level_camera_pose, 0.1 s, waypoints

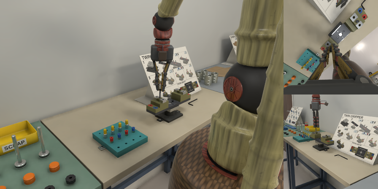R 85 329 903, 0 100 1, 100 0 -1, 8. Camera 504, 0 38 93, 100 -1 0
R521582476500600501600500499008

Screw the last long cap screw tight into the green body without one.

R521584476500600500600500499000
